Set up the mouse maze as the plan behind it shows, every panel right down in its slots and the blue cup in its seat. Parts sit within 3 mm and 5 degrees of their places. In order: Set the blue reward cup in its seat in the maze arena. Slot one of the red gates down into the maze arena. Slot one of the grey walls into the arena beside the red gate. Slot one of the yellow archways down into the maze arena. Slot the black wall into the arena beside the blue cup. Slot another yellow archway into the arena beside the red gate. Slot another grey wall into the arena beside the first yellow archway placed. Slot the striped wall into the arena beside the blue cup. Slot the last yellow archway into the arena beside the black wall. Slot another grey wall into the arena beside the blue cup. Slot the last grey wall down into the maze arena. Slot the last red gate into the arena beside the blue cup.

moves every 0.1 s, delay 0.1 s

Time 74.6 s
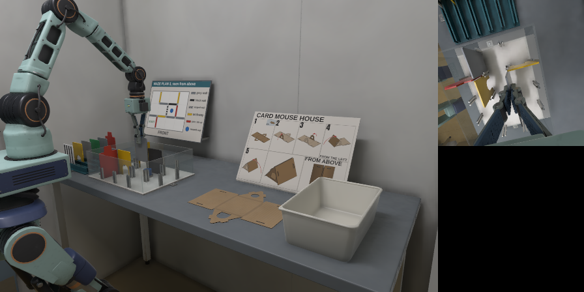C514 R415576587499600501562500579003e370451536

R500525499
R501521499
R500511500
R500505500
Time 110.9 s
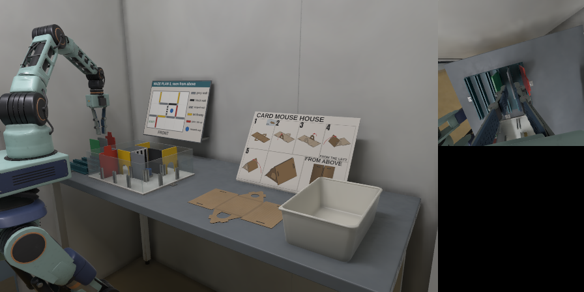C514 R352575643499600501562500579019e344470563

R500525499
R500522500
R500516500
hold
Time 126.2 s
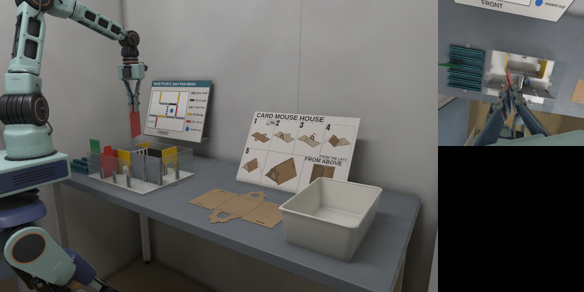C514 R415539582500600502596501471003e357443521

R530500462499519500500
R530501462500518500500
R530508462500516500500
R527515465499512500500e507502507
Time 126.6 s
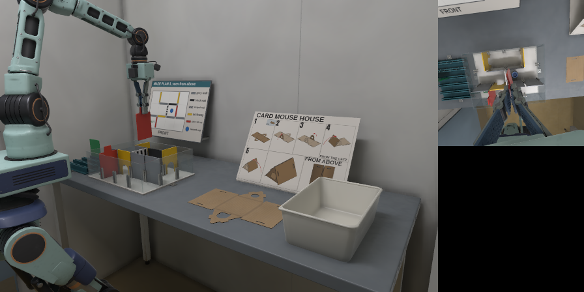C514 R429539566500600502584501446003e360443518

R519518476499507499500e505503510
R509517489499503499500
R502511497
R500504500
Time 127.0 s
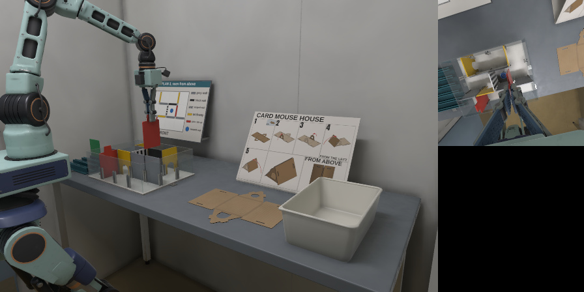C514 R436547557500600501578500438003e362444522

hold
hold
hold
R500504500
R500509500
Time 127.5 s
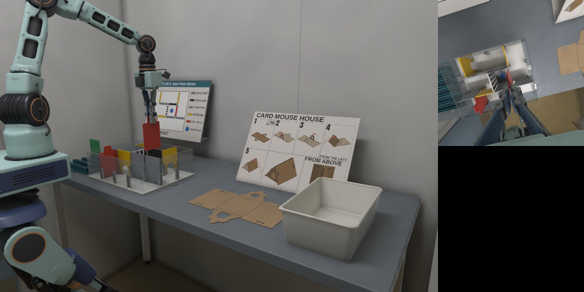C514 R436548557500600501579500438003e362444522

R500518501
R500526501
R500531500
R500532500
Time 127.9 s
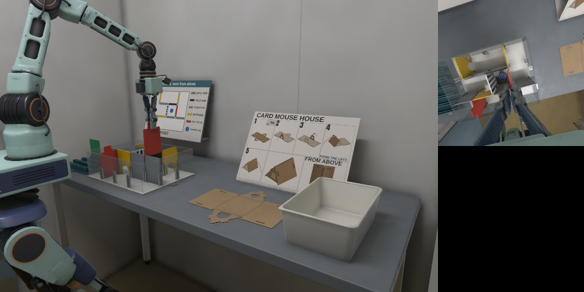C514 R436558558500600501579500438003e364446528

R500526499
R500519500
R500517500
R500518500
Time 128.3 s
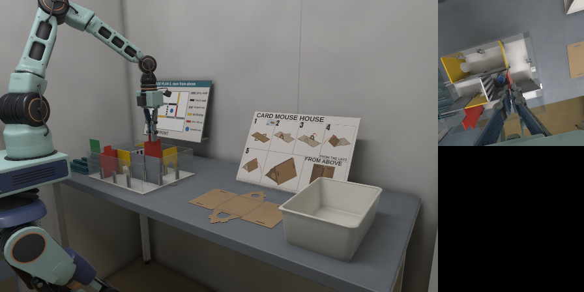C514 R436568558500600501579500438003e367449532

R500522499
R500524499
R499519500e505507511
R500512500e503505508
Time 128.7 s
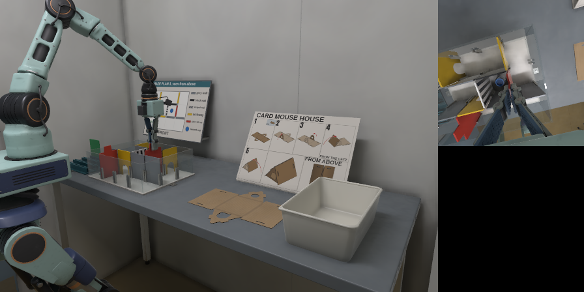C514 R436576557500600501579500438003e370452537

R500505500500500500500e501503504
R500501500
hold
hold
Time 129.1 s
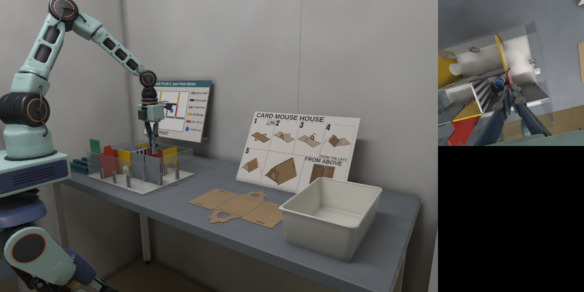C514 R436578557500600501579500438003e370453538

R500501500500500500513
hold
hold
hold
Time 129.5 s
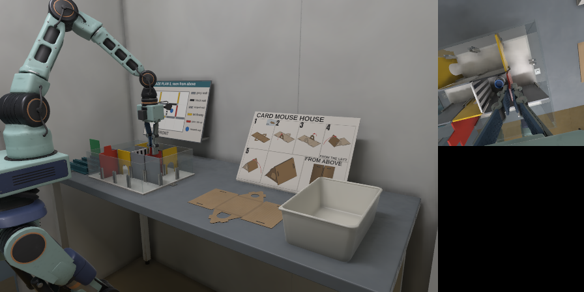C514 R436579558501600501579500438019e371453538

hold
hold
R500491500
R500482500
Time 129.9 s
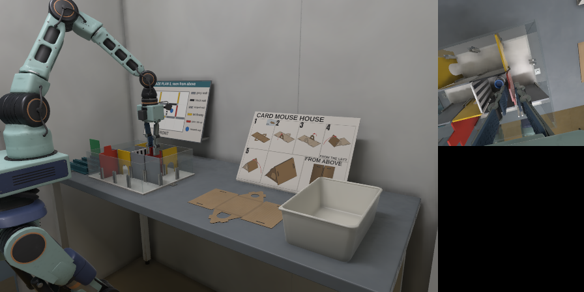C514 R436578557500600501579500438019e370452537

R500470500
R499462499
R493462491
R486466483
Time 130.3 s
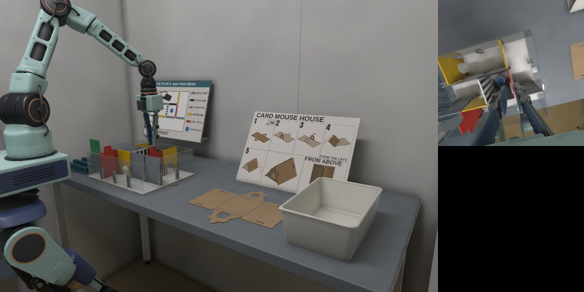C514 R435565557501600501579500438019e364447528

R480479475
R478492473
R482499477
R488500485
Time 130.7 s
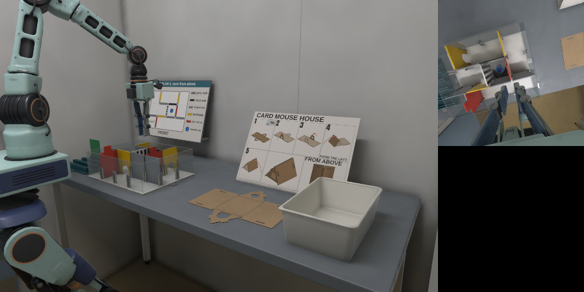C514 R427557546501600502579500438019e359441511

R494500493
hold
hold
hold
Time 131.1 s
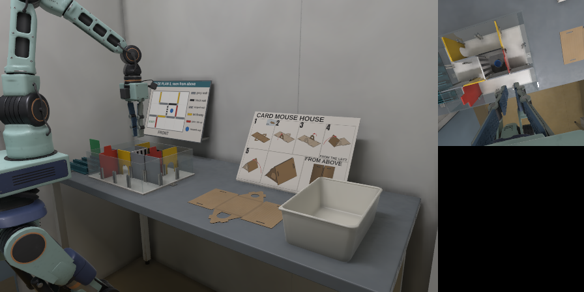C514 R425557544501600501579500438019e359441508

hold
hold
hold
hold
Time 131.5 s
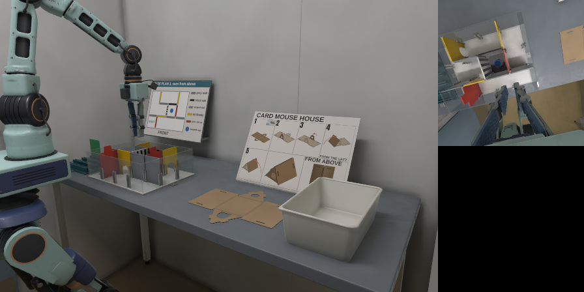C514 R425557544501600501579500438019e359441508

hold
hold
hold
hold
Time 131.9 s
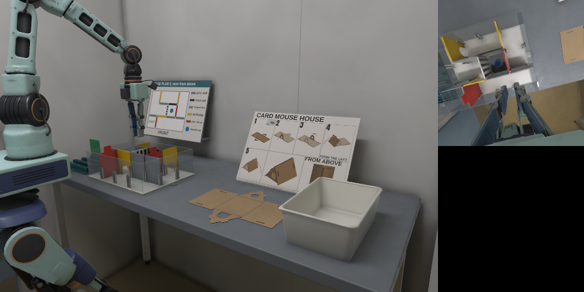C514 R425557544500600501579500438019e359441508

done
